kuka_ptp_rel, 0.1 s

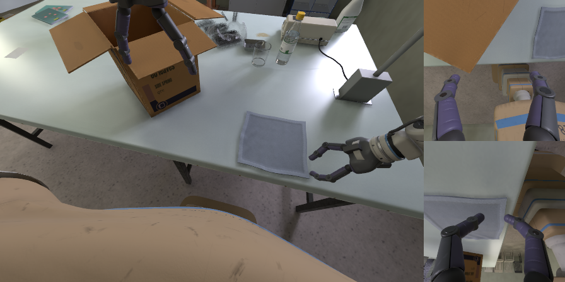R joints 113 59 -123 122 -50 12 -26, 334 -250 815, 1 41 -91, -100 2 0, 36, tips 0 -27 146, 0 26 146. L joints 151 18 -119 99 -75 53 -107, 359 197 1063, 0 0 -100, 0 -100 0, 126, tips 0 75 146, 0 -74 147. Torso joints 403. Head 14 60. Camera 96 15 1255, 48 12 -87, 24 -97 0

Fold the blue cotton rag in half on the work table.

R: PTP_REL {A1 -1.35, A2 -0.40, A3 -0.26, A4 -1.06, A5 0.82, A6 -0.58, A7 -0.96}
R: GRIP(36.0)
